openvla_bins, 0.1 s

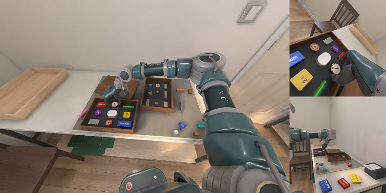R -181 43 578, 0 65 76, -98 14 -11, 23, tips 15 21 124, 15 72 125, 6 45 62, -10 43 56, -22 42 51. Base. Head -14 49. Camera 513, 0 -66 -76

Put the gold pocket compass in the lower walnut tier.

128 129 130 128 128 128 20 128 128 128 128 128 128 128 128 128 128 128 128 128 128 128 128 128 128 128 128
